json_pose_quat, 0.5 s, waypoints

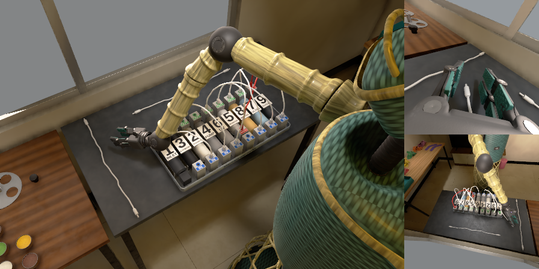R 923 33 75, 88 22 -41, 24 -97 0, 44. Base. Camera 138 497 1295, 34 -47 -82, -80 -61 2
{"arm": {"position": [0.923, 0.033, 0.075], "rotation": [0.067, -0.835, -0.101, -0.537], "gripper": 0.044}, "base": [0.000, 0.000, 0.000]}

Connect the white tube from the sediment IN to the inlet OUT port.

{"arm": {"position": [0.923, 0.028, 0.047], "rotation": [0.069, -0.853, -0.116, -0.505], "gripper": 0.028}}
